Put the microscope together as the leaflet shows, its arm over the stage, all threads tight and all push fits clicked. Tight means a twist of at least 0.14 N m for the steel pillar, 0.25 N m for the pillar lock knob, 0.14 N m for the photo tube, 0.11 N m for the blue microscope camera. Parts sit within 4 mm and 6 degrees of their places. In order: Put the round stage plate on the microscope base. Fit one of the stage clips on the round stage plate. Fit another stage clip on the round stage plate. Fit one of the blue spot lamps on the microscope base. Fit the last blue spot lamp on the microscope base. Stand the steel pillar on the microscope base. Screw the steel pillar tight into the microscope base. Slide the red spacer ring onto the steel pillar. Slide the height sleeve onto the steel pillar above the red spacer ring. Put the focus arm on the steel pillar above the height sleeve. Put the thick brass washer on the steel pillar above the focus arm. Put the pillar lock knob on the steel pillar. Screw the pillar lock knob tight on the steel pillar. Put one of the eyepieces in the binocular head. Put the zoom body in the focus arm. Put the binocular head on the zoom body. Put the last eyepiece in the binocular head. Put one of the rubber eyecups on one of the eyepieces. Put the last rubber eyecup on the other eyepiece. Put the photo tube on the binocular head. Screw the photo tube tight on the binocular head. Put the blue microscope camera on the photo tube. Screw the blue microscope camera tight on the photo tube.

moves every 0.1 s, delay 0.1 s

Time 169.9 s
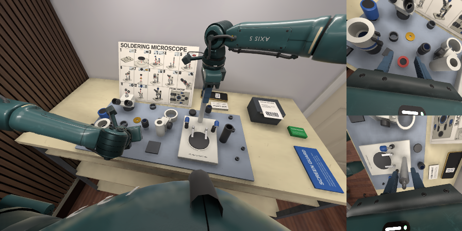C546 R532582353499600500500500600034e581517297 L457609334488570570599500517056e392547303 E510546

R500500500500469500500
R500500500500469501500
R500501500500470501500
R500500500501470500500
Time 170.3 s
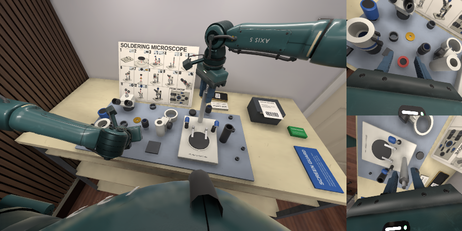C546 R532582353499600499455500589034e582519298 L457609334488570570599500517056e392547303 E510546

R500500500501469500500
R500500500500469500500
R500500500500469501500
R499500500500469501500
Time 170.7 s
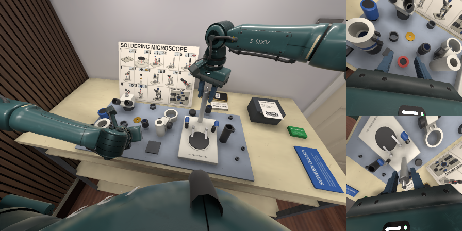C546 R532582353499600499420500560034e583521298 L457609334488570570599500517056e392547303 E510546

R500500500500469500500
R500500500500469500500
R500500499500469500500
R500500499500470501500
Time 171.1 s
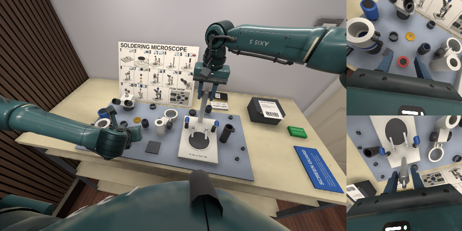C546 R532582353499600499402499518034e583523298 L457609334488570570599500517056e392547303 E510546

R500500500500470501500
R500501500501469500500
R500500500501469500500
R500500500500469501500
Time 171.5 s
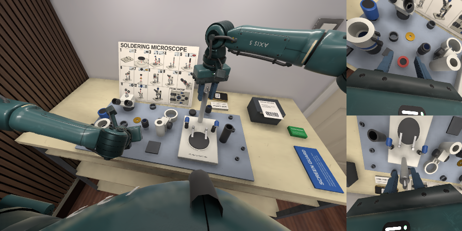C546 R532582353499600498404498472034e583524299 L457609334488570570599500517056e392547303 E510546

R500500500500469501500
R500500500500469500500
R500500500500469500500
R499500500500469500500
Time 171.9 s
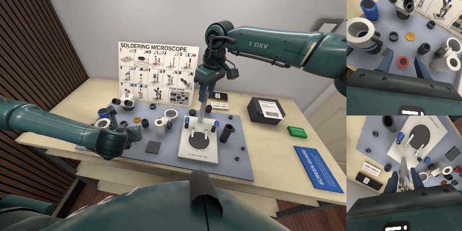C546 R532582353499600498427498432034e583526299 L457609334488570570599500517056e392547303 E510546

R500500501500470501500
R500500501500477501500
R500500500500488500500
hold
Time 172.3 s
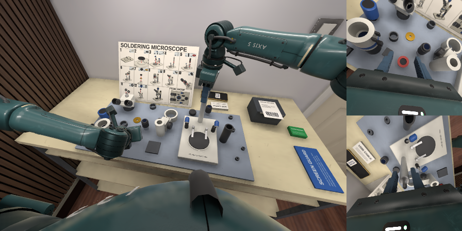C546 R532582353499600498461497408034e583527299 L457609334488570570599500517056e392547303 E510546

hold
hold
hold
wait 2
R501500500500500500493
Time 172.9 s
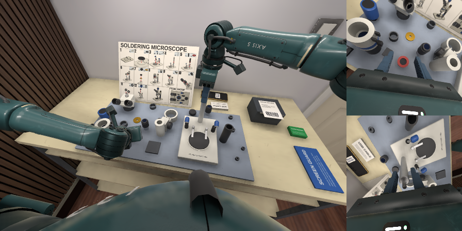C546 R532582353499600498464497407034e583527299 L457609334488570570599500517056e392547303 E510546

hold
R500500500500500500493
hold
R500500500500500500493
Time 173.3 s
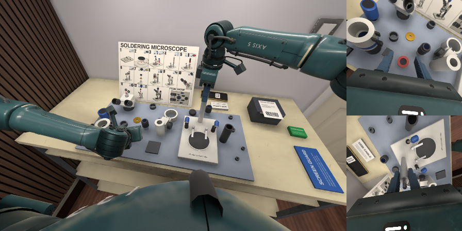C546 R532582353499600498464497407022e583527299 L457609334488570570599500517056e392547303 E510546

hold
R500500500500500500493
hold
hold
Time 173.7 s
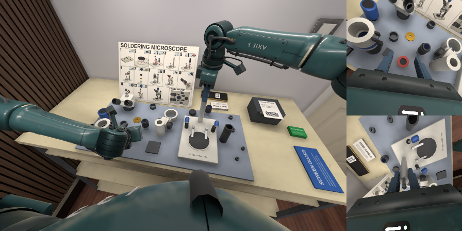C546 R532582353500600499464499407022e583527299 L457609334488570570599500517056e392547303 E510546

hold
R500500500500500500500
hold
hold
R500500500500500500500
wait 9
R500500500500509500500
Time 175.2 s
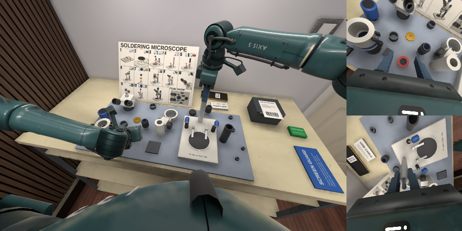C546 R532582353500600500464500407021e583526299 L457609334488570570599500517056e392547303 E510546

R500500500500525500500
R500500500500536500500
R500500500500540499500
R500500500500540499500
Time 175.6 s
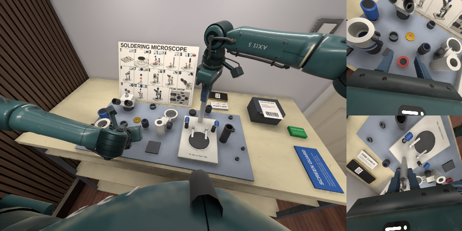C546 R532582353500600500437500422021e583526299 L457609334488570570599500517056e392547303 E510546

R500500500500540499500
R500500500499540499500
R500500500499540499500
R500500500500539499500
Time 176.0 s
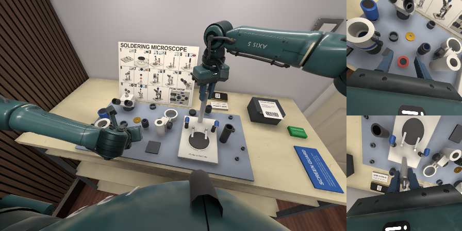C546 R532582353500600499404500472021e583525299 L457609334488570570599500517056e392547303 E510546

R500500500500539499500
R500500500500540499500
R500500500499540499500
R500500500499540499500
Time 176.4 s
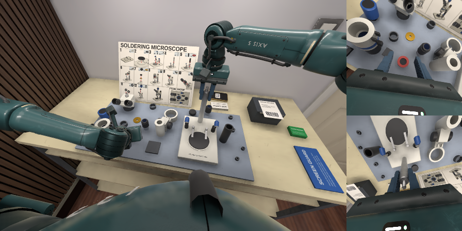C546 R532582353500600499405500530021e583524299 L457609334488570570599500517056e392547303 E510546

R500500500499540498500
R500500500499540498500
R500500499499540498500
R500500499499540498500
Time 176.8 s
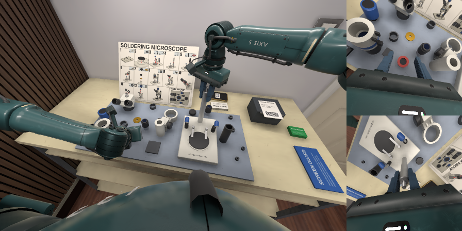C546 R532583353499600499439501579021e583523298 L457609334488570570599500517056e392547303 E510546

R500500499498540499500
R500500499498540499500
R500500499498539499500
R500500499498539499500
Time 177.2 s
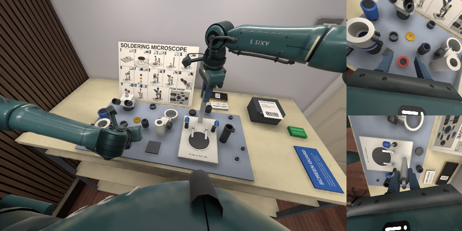C546 R532583353499600499494501600021e583521298 L457609334488570570599500517056e392547303 E510546

R500500499498531499500
R500500499498515500500
R500500499498504500500
hold
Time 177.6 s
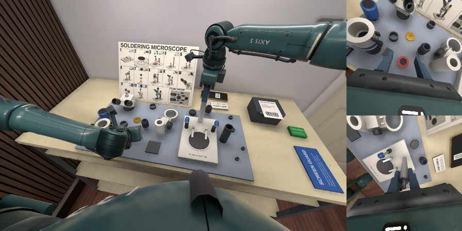C546 R532583353499600500536501593022e582520298 L457609334488570570599500517056e392547303 E510546

hold
R500500500500500500515
R500500500500500500513
hold
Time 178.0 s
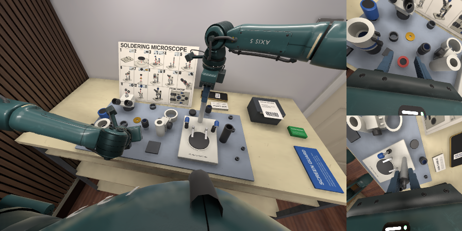C546 R532583353499600500536500593027e582520298 L457609334488570570599500517056e392547303 E510546

hold
hold
hold
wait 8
R500500500500493500500
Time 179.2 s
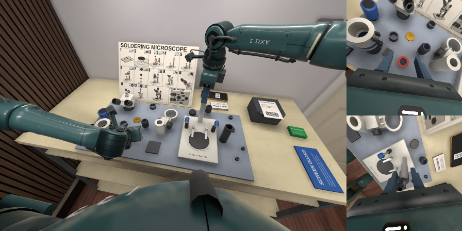C546 R532583353499600500536501593035e582520298 L457609334488570570599500517056e392547303 E510546

R500500500500481500500
R500500500500472500500
R500500500500469501500
R500500500500469501500
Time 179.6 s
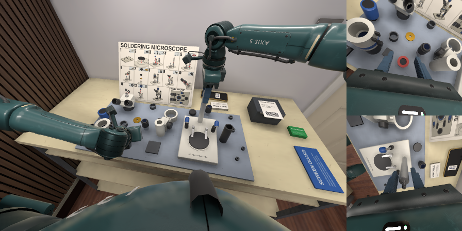C546 R532582353499600499506501600035e582521298 L457609334488570570599500517056e392547303 E510546

R500500500500469500500
R500500500500469500500
R500500500500469501500
R500500500501469501500
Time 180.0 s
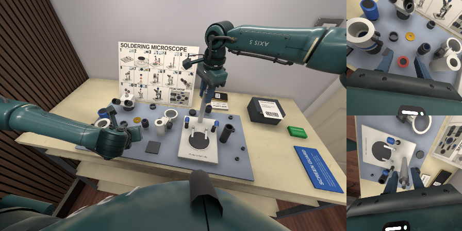C546 R532583353499600499461501592035e583523298 L457609334488570570599500517056e392547303 E510546

R500500500501469500500
R500500499500470500500
R500500500500470500500
R500500500500469501500
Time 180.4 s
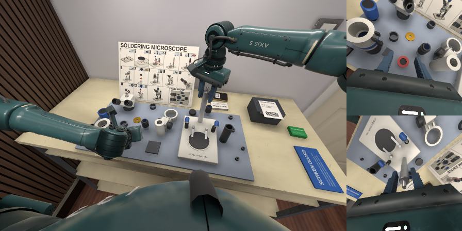C546 R532583353499600499424500565035e583524298 L457609334488570570599500517056e392547303 E510546

R500500500500469501500
R500500500500469500500
R500500500500469500500
R500500500500469500500
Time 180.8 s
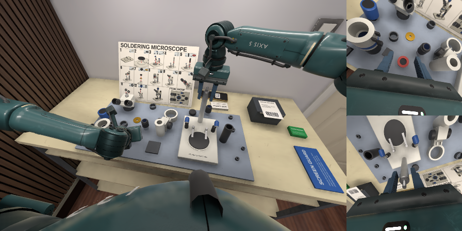C546 R532582353499600498403499523035e583525299 L457609334488570570599500517056e392547303 E510546

R500500500500469501500
R500500500500469501500
R500500500501470500500
R500500500501470500500
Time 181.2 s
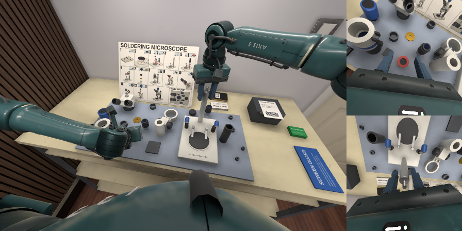C546 R532582353499600498403498477035e583527299 L457609334488570570599500517056e392547303 E510546

R500500500500469501500
R500500500500469501500
R500501500500469500500
R500501500500469500500
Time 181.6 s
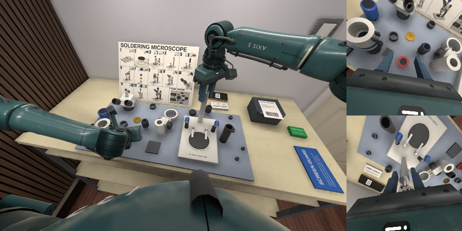C546 R532582353499600498423498436035e583528299 L457609334488570570599500517056e392547303 E510546

R500500500500469500500
R501499500500469501500
R500500500500476501500
R500500500500489500500
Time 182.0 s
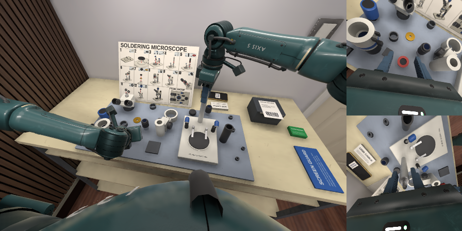C546 R532582353499600498459498409035e583529299 L457609334488570570599500517056e392547303 E510546

hold
hold
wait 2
R499500500
hold
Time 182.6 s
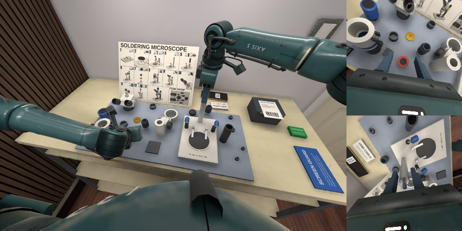C546 R532583353500600498464498407035e583529299 L457609334488570570599500517056e392547303 E510546

hold
hold
R500500500500500500493
hold
R500500500500500500493
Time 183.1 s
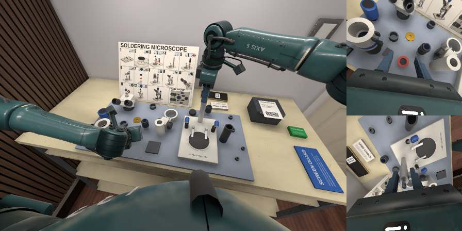C546 R532583353500600498464498407028e583529299 L457609334488570570599500517056e392547303 E510546

R500500500500500500493
R500500500500500500493
hold
hold
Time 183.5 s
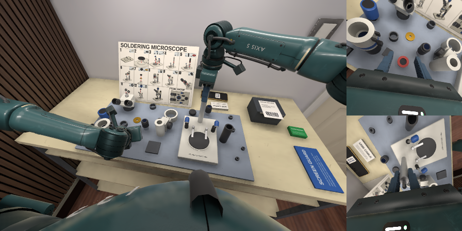C546 R532583353500600498464498407022e583529299 L457609334488570570599500517056e392547303 E510546

R500500500500500500493
R500500500500500500504
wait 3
R500500500500500500500
hold
hold
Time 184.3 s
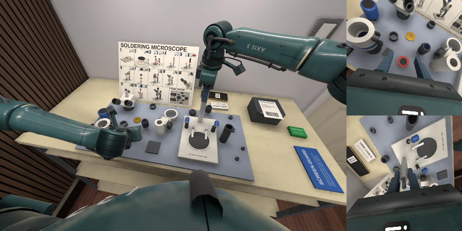C546 R532583353501600500463500407021e583528299 L457609334488570570599500517056e392547303 E510546

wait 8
R500500500500509500500
R500500500500524500500
R501500500500536499500
R501500500500540499500
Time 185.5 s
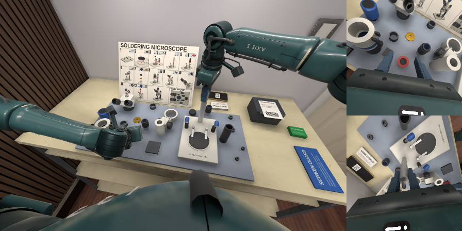C546 R532583353501600499443500418021e583528299 L457609334488570570599500517056e392547303 E510546

R501500500500540499500
R500500500500539499500
R500500500500540499500
R501500500500540499500
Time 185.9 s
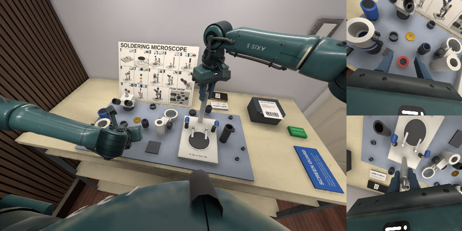C546 R532583353501600499407500464021e583528299 L457609334488570570599500517056e392547303 E510546

R501500500499540499500
R501500500499540499500
R500500499499540499500
R500500499499540498500
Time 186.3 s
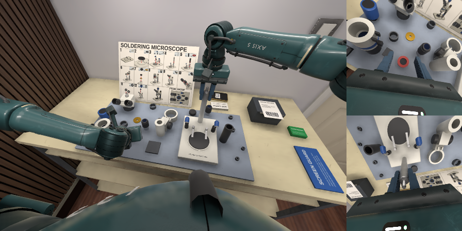C546 R532583353500600498403500524021e583527299 L457609334488570570599500517056e392547303 E510546

R500500499499539498500
R500500499499539498500
R500500499499540498500
R500500499499540498500
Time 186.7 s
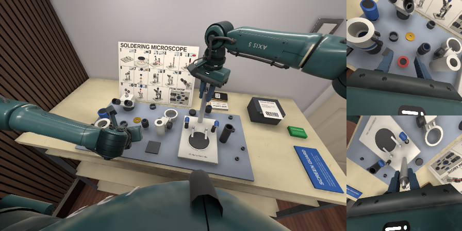C546 R532583353499600498433501574022e583526299 L457609334488570570599500517056e392547303 E510546

R500500499498540499500
R500500499498540499500
R500500499498540499500
R500500499498540499500
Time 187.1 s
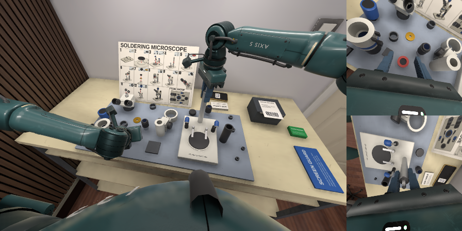C546 R532583353498600499487501599022e584525298 L457609334488570570599500517056e392547303 E510546

R500500499498540499500
R500500499497531499500
R500500499498515500500
hold
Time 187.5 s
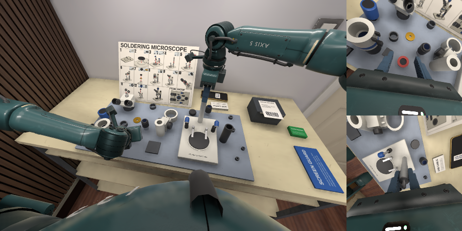C546 R532583353499600499536501593022e583524298 L457609334488570570599500517056e392547303 E510546

hold
R500500500500500500514
R500500500500500500513
hold
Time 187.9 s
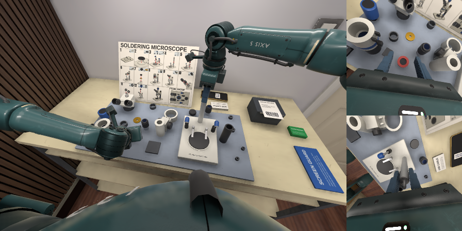C546 R532583353499600500537500593029e584523298 L457609334488570570599500517056e392547303 E510546

hold
hold
hold
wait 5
R500500500500493500500
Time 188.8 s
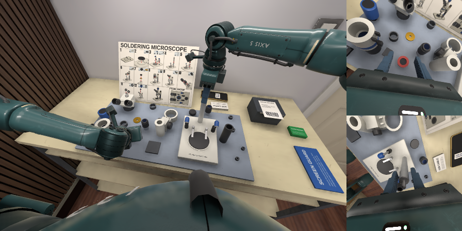C546 R532583353499600499537501593035e583524298 L457609334488570570599500517056e392547303 E510546

R500500500500481500500
R500500500500472500500
R500500500500469501500
R499500500500469501500
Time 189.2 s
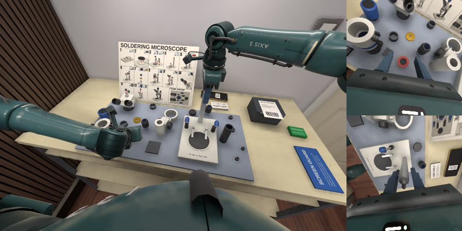C546 R532583353499600499507501600035e583524298 L457609334488570570599500517056e392547303 E510546

R500500500500469500500
R500500500501469500500
R500500500501469501500
R500500500500469501500
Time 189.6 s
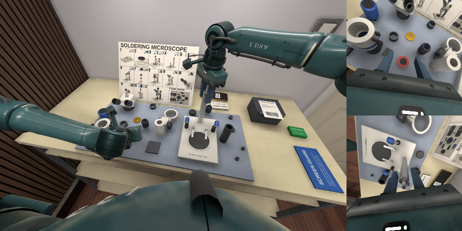C546 R532583353499600499461500592035e584526299 L457609334488570570599500517056e392547303 E510546

R500500500500470500500
R500500499500470500500
R500500499500469500500
R500500500500469500500
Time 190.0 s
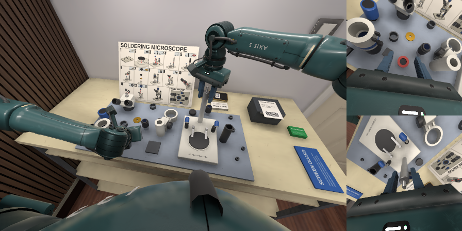C546 R532583353499600498424500565035e584527299 L457609334488570570599500517056e392547303 E510546

R499500500500469501500
R500500500500469501500
R501500500500469500500
R500500500501469500500
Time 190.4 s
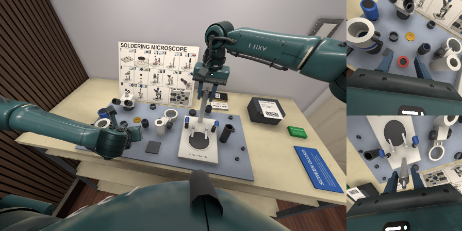C546 R532583353499600498403499524035e583528299 L457609334488570570599500517056e392547303 E510546

R499500500501469501500
R500500501500470501500
R500500501500470500500
R499500500500469500500
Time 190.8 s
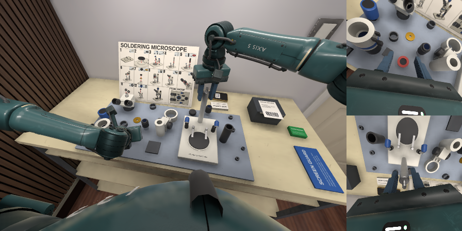C546 R532583353499600498402499478035e583529299 L457609334488570570599500517056e392547303 E510546

R500500500500469500500
R501500500500469501500
R500500500500469501500
R500500500500469500500
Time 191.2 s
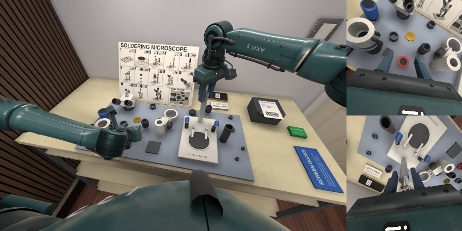C546 R532583353499600498423498436035e583529299 L457609334488570570599500517056e392547303 E510546

R500500500500469500500
R500500500500470501500
R501500500500477501500
R501500500500488500500
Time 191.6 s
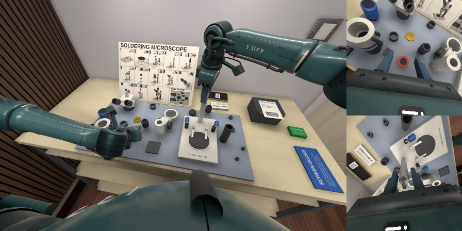C546 R532583353500600498458498409035e583530300 L457609334488570570599500517056e392547303 E510546

hold
hold
hold
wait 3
R499500500500500500493
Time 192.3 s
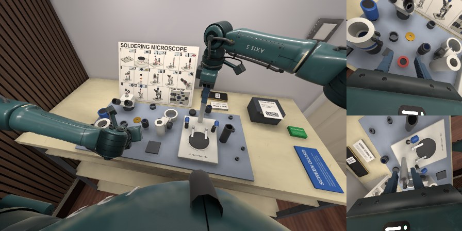C546 R532583353500600498464498407035e583530300 L457609334488570570599500517056e392547303 E510546

hold
R500500500500500500493
hold
R500500500500500500493
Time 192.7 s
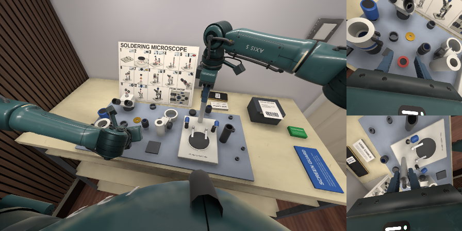C546 R532583353500600498464498407023e583530300 L457609334488570570599500517056e392547303 E510546

R500500500
R500500500500500500493
hold
hold
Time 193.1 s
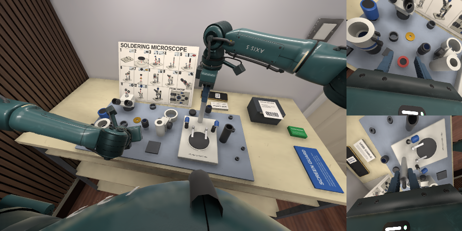C546 R532583353501600499464499407022e583530299 L457609334488570570599500517056e392547303 E510546

R500500500500500500500
hold
hold
R500500500500500500500
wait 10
R500500500500509500500
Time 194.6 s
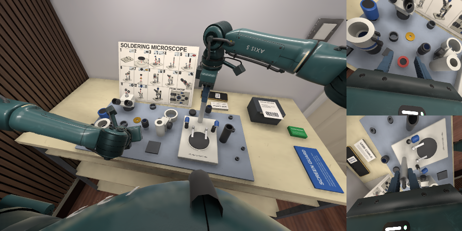C546 R532583353501600499464500407021e583530299 L457609334488570570599500517056e392547303 E510546

R500500500500525500500
R500500500500536500500
R500500500500539499500
R500500500500540499500
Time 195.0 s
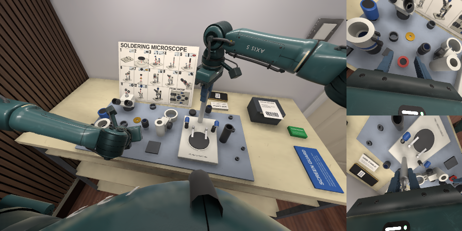C546 R532583353501600499431500428021e583530299 L457609334488570570599500517056e392547303 E510546

R500500500500540499500
R500500500500540499500
R500500500499540499500
R501500500499540499500
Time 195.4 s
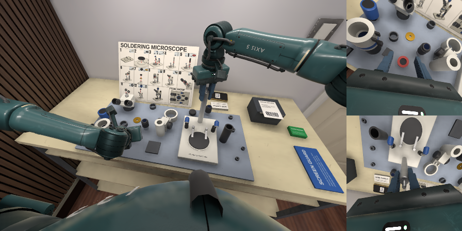C546 R532583353500600499402500480021e583529299 L457609334488570570599500517056e392547303 E510546

R500500500500540499500
R500500500500540499500
R500500500499539499500
R500500500499539498500
